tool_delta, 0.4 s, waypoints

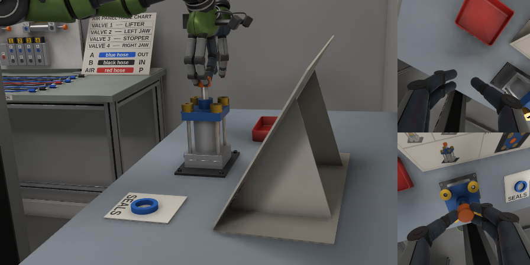R 2 193 1060, -3 100 -7, -44 -7 -90, 17, tips 0 -16 144, 12 18 146, -12 18 146. L 43 212 1267, -1 100 7, 15 7 -99, 23, tips 0 21 145, 12 -20 147, -12 -20 147. Base. Camera 387, -2 28 96, 100 5 0

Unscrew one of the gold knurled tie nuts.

R500503479500500500485t500532481i500472487m500473487 L500500500500500500501t500500500i500500500m500500500 B500500500
